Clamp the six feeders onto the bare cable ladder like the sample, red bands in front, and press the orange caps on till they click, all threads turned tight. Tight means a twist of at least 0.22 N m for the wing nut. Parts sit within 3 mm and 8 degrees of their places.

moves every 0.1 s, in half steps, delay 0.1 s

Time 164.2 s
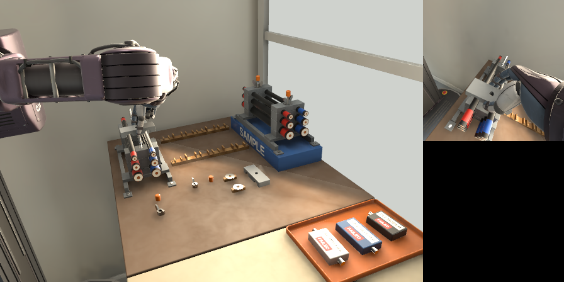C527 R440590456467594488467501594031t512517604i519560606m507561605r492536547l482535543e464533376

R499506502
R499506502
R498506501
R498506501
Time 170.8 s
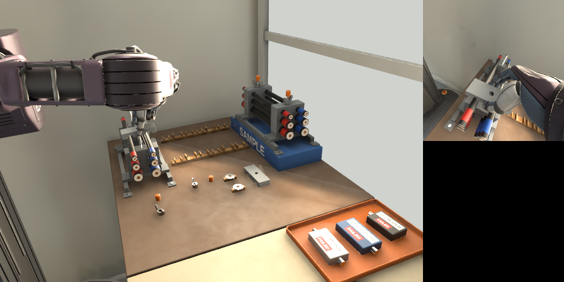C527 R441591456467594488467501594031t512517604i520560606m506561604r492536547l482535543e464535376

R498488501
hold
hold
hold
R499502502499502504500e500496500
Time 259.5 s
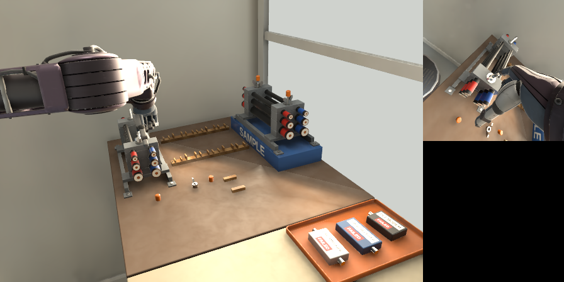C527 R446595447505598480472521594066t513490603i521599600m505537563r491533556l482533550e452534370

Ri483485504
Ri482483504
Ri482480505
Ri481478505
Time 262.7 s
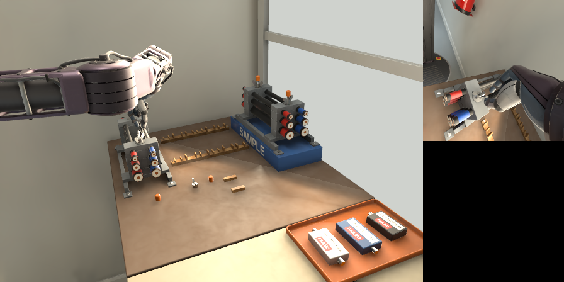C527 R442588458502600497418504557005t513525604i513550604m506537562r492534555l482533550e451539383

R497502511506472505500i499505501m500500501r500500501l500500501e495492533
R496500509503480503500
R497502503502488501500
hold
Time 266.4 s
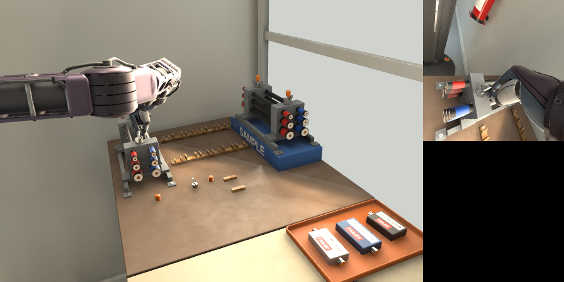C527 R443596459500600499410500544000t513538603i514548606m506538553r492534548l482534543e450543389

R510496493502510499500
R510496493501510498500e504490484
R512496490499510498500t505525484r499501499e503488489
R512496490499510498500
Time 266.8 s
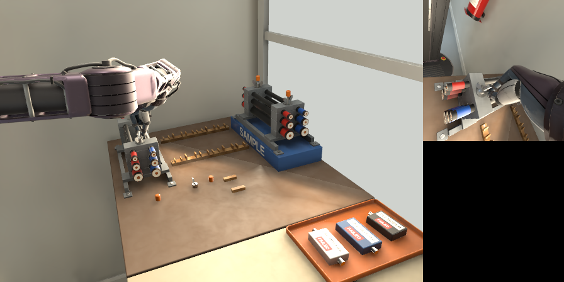C527 R443596459500600500413500550000t512539602i513549606m506538553r492535547l482535543e450542387

R512496490499510498500
R512498490499510498500t506523486i509460474
R514498490499510498500
R516498489t506521487
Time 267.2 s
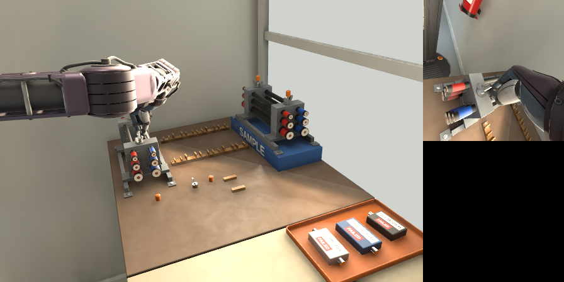C527 R443596459500600500416500554000t512541602i513551607m506538553r491536547l482535543e451541385

R517498487
R519498486t505520488
R521498486t505524484
R521498486
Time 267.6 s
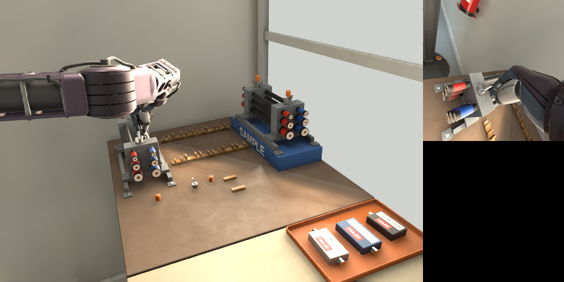C527 R444596458500600500417500556000t512543601i513554607m506538553r491536547l482535543e451541384

R521498486t505521485
R519502486499502498500t504515489
Rt504513490
hold
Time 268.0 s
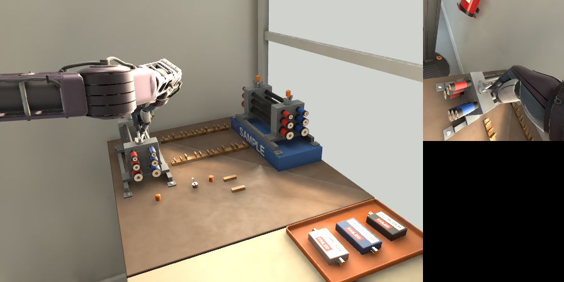C527 R445596457500600500417500556000t513551596i512558607m506539553r491536547l482535543e451541383

hold
R512500492t502507496i504473492
R507500496t500500501i500499500m500500501
R503502497t500498500i500502499m500500501
R500502500t500495500i499504499m500500501
Rt499486503i499501498m500499502r500500501l500500501
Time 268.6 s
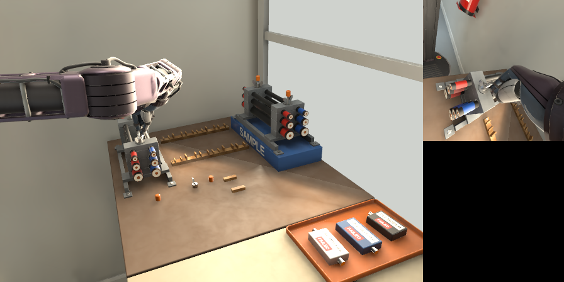C527 R446596457500600500418500557000t513550597i512563607m506539553r491536547l482535543e451541383

Rt499482506i500496498m500500503r501497503l501498502
Rt499482506i500492498m500498506r500498505l501498504
Rt500486504i501490498m500498506r500499503l500499503
Rt500491502i501490498m500499505r500500502l500500502
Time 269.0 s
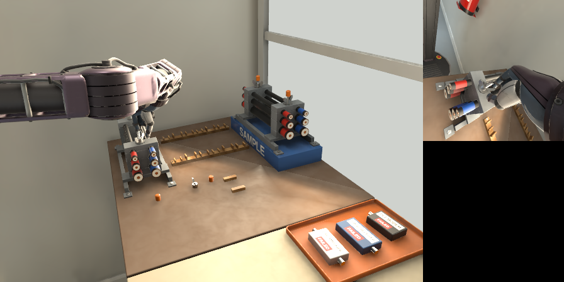C527 R445596457501600500417501556005t512532603i512562606m506537558r492534551l482533546e451541384

Ri501490498m500500502r500501503l500500503
Rt500497501i501489498m500500502
R498490501i501489498r500501503
R499476498i501488498r500500502l500500501
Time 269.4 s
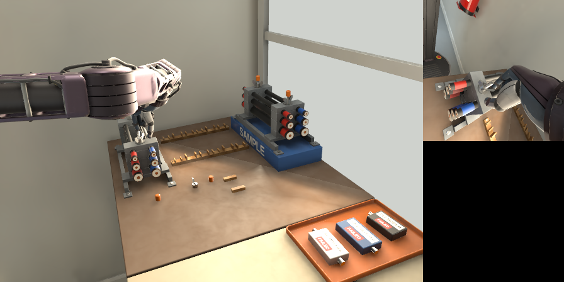C527 R445596458500600500417501556010t512525604i512559605m506536562r492535554l482533549e451541384

R499462498
R501458498i501488498r500499501l501500501
R498468501i500497500
R496482501i499504501
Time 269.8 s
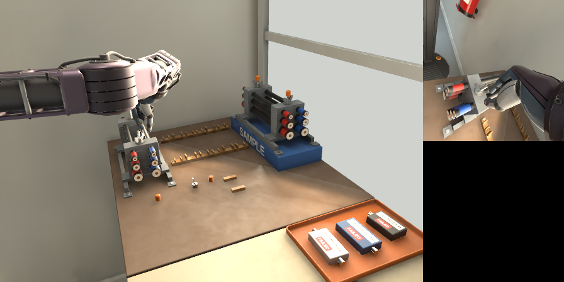C527 R445590457501600500418501557005t512524604i514548604m506536562r492534555l482533550e451539383

Ri499506502
Ri499505501
R498500501
R498500501500502500500t500496500i500505500e502494499
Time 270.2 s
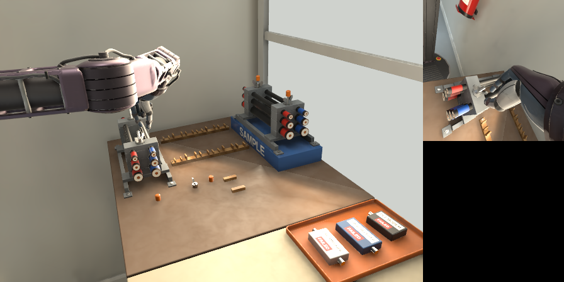C527 R445588457501600500418501557008t512524604i513553605m506537562r492534556l482533550e451538383

R502500501500508500500i500505500e503494495
R511502501500514500500e504496491
R519504501500524500500e502498487
R526508503500534500500
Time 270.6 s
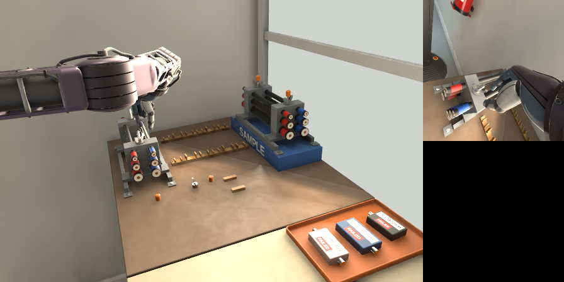C527 R447589458500600500421500561014t512521604i513558605m506537562r492534556l482533550e451537382

R530508502500540500500
R530510502500540500500
R529512500499542498500
R527512500499540498500
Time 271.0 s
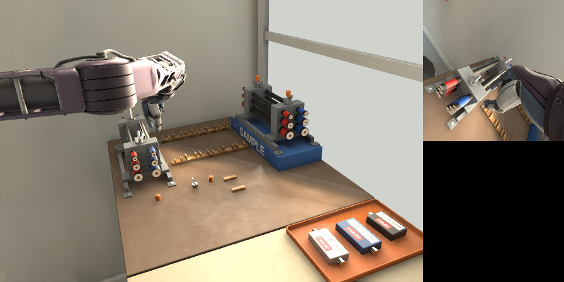C527 R453591458500600500440500580014t512521604i513559605m506537562r492534556l482533550e452537379

R527512499502542499500
R527512499502542499500
R526516497502542499500
R526516497500540500500
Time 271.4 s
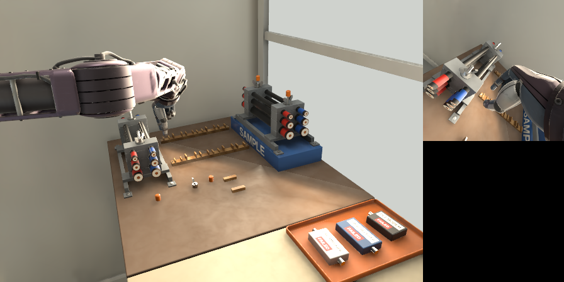C527 R458593458500600500461500592014t512521604i513559605m506537562r492534556l482533550e452537375

R524516495500540500500e499482490
R522516496499540498500e500476492
R521518494499542498500e499474498
R521520492499542498500
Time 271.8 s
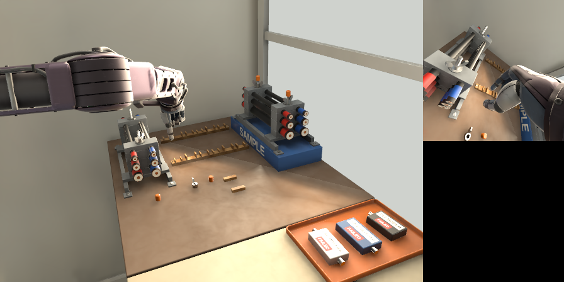C527 R464597457500600500491500600014t512521604i513559605m506537562r492534556l482533550e452534373

R521520492500542500500
R521520492500542500500
R518522491500542500500
R516522489500540500500e501504496
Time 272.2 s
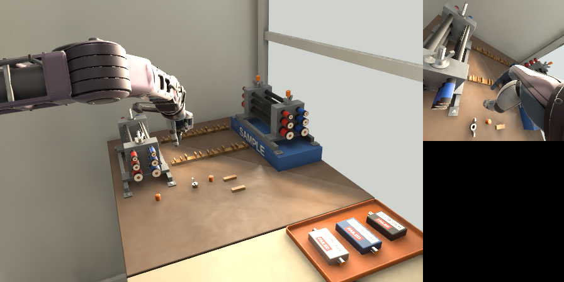C527 R468601455500600500519500598014t512521604i513559605m506537562r492534556l482533550e452530373

R516524489500540500500
R517526487500542500500
R515528487500542500500
R513526488502542499500
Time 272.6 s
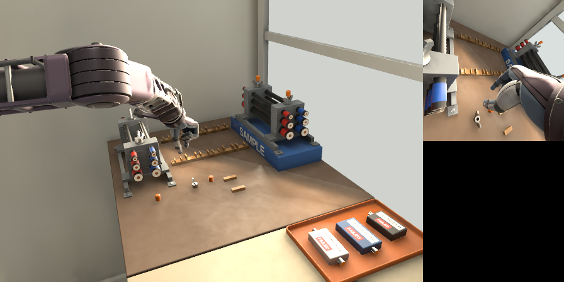C527 R472606452500600499544501590014t512521604i513559605m506537562r492534556l482533550e452532372

R513528486501542498500
R512528484499542498500
R511530482500542500500e500528500
R510530483500542500500e499524504
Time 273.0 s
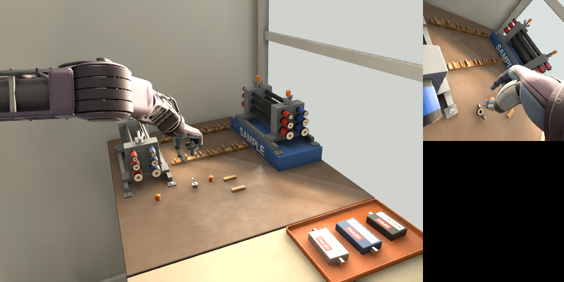C527 R475612450500600500567500574014t512521604i513559605m506537562r492534556l482533550e452538372

R507532481500542500500e499526502
R507530481499542498500e498526507
R505536480499540498500e497528505
R505534480499538498500e497528511
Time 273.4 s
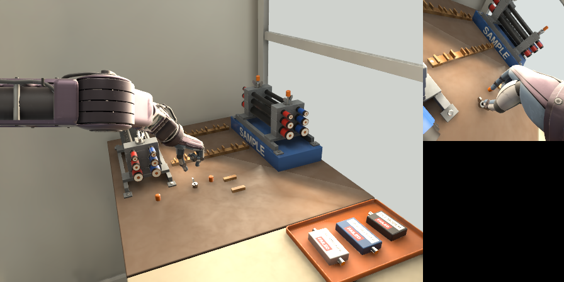C527 R477619446500600500585500552014t512521604i513559605m506537562r492534556l482533550e452543373

R502526485500530500500e497518505
R501518487500522500500
R500510494
hold
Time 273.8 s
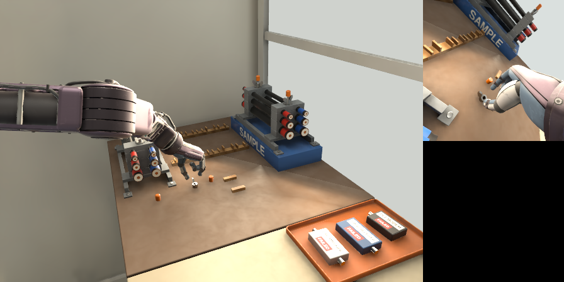C527 R478623443500600500594500535014t512521604i513559605m506537562r492534556l482533550e451547374

hold
R496498501
hold
R496506501
R498520501500502500500
R498532501
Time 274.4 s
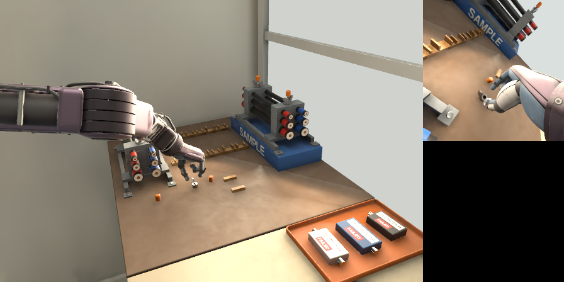C527 R478625443500600500594500535014t512521604i513559605m506537562r492534556l482533550e451548374

R498534501
R498526501
hold
hold
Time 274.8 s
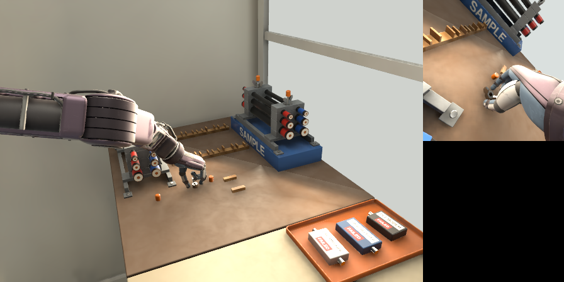C527 R478631443500600500594500534014t512521604i513559605m506537562r492534556l482533550e451552376

hold
Rt500506500i500495500
hold
Ri500495500
Rt500505500i500495500
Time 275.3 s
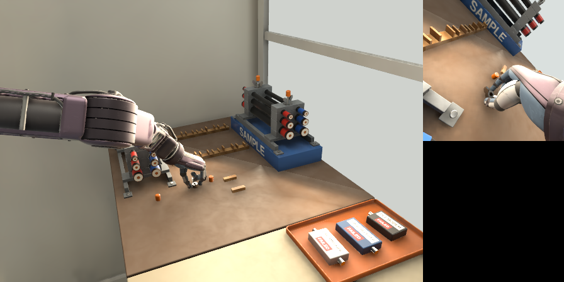C527 R478631443500600500594500534008t512525605i513555605m506536562r492534556l482533550e451552376

Rt500504500i500495500
Rt500501500i500499500
Rt501505498i501495498m500500499r500500499
Rt501509497i502490497m500500497r500500497l500500498
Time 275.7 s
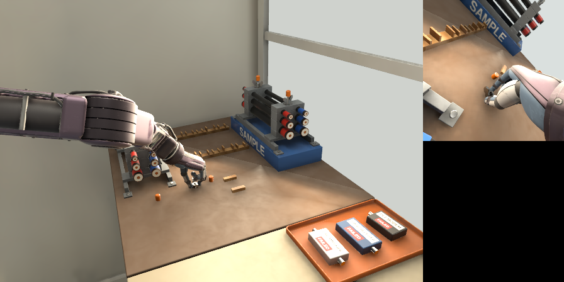C527 R478631443500600500594500534005t512527605i513553606m506537562r492534556l482533550e451552376

Rt501512496i502488496
Rm500500497
Rt501512496i501489496m500500497r500500498l501500498
Rr500500498
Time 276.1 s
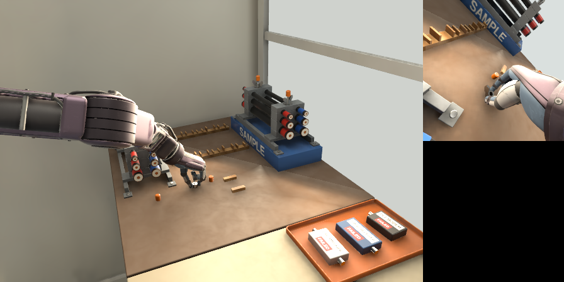C527 R478631443500600500594500534003t513528604i513551605m506537559r492534553l482533548e451552376

Rm500500497r500500498l501500498
hold
Ri502488496m500500497r500500498l500500498
R498496501
R498482501
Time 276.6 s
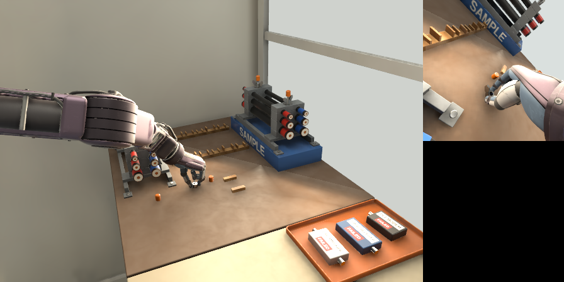C527 R478631443500600500594500534003t513528604i513551605m506537555r492533551l483533546e451552376

R498460501m500501498r500501498l500501499
R496432501e507458490
R495410504500498500500e508446483
R487396514500494500500e507436488
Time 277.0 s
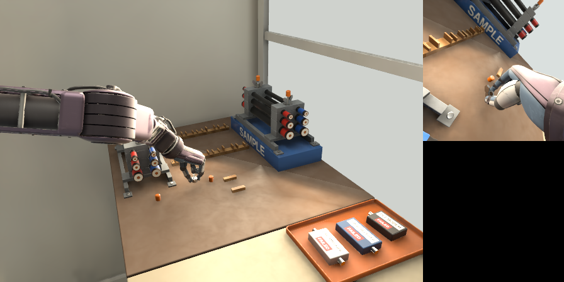C527 R478624443500600500594500534003t513528604i513551605m506538553r492534548l482534544e451548374

R474396526500490500500r499501499l500501499e504442499
R456406544500484500500
R444420560499480498500
R435438571499474498500
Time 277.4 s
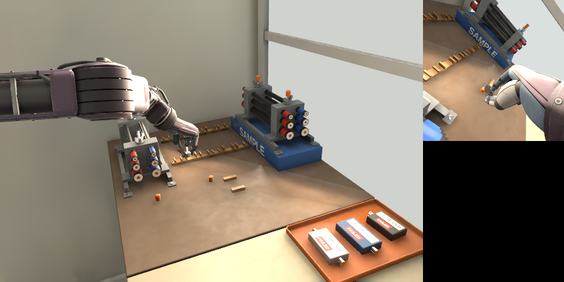C527 R474605447500600500592499540003t513528604i513551605m506538553r491535548l482535543e452537374

R429446579499472498500e493466554
R426456582500470500500
R424462582500470500500
R424468582502470499500
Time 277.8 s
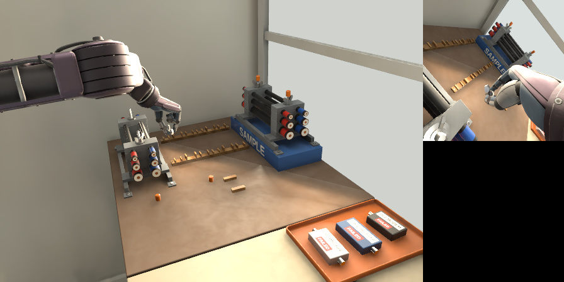C527 R461594462502600500583499556003t513528604i513551605m506538553r491535547l482535543e451531384

R422472583502470499500e482486566
R421478585502468499500e477488571
R423482585501468498500e473492572
R421488587501468498500e469502573
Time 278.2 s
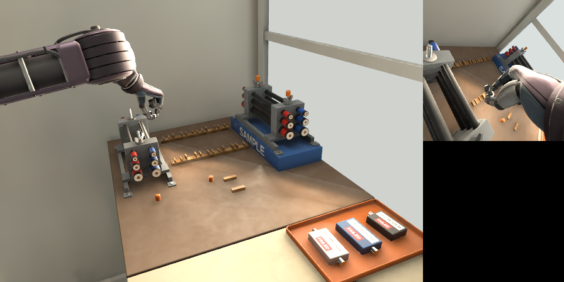C527 R447589478502600501570498571003t513528604i513551605m506538553r491535547l482535543e447528396

R421494585502468499500e465506575
R426500582502470499500e464510569
R434502573502474499500e463506561
R446502557502480499500e470508546
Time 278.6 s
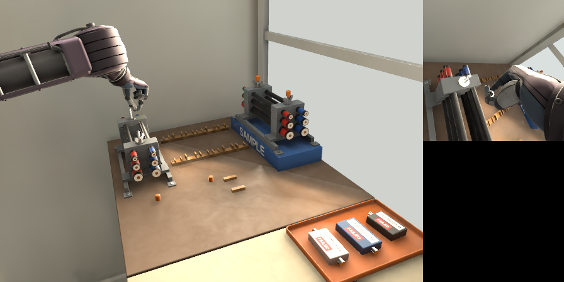C527 R432587494502600502553497585003t513528604i513551605m506538553r491535547l482535543e441529411

R461500538502486499500
R478502519502492499500
R492500507
hold
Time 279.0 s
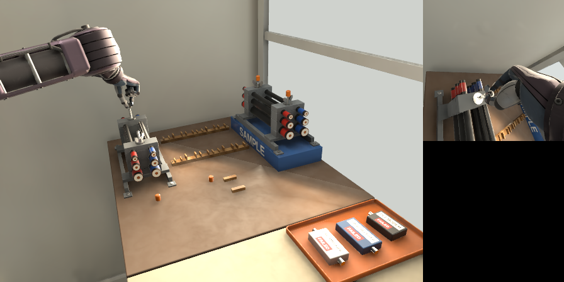C527 R424588503502600503544496590003t513528604i513551605m506538553r491535547l482535543e436530418

hold
hold
hold
R499500498
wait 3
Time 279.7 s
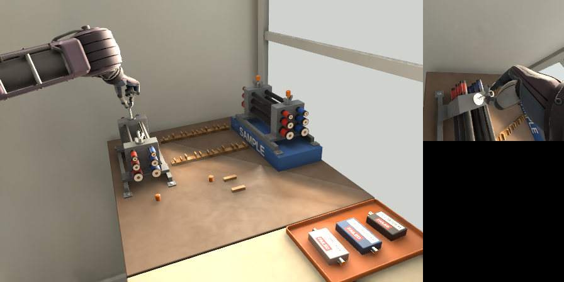C527 R424588503502600503544496590003t513528604i513551605m506538553r491535547l482535543e436530418

R498500501
R496504501
R494508502
R496512501
R496512501
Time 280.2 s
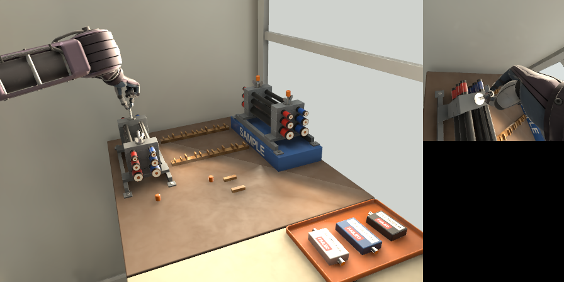C527 R424589503502600503544496590003t513528604i513551605m506538553r491535547l482535543e436531418

R498512499
R498510499
R498510499
R498510501
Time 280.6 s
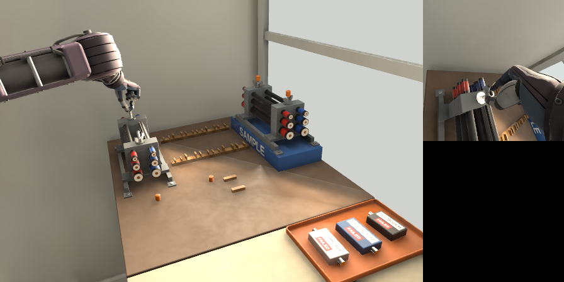C527 R424592503502600503544496590003t513528604i513551605m506538553r491535547l482535543e436532418

R498512501
R498512501
R498512499
R498512499
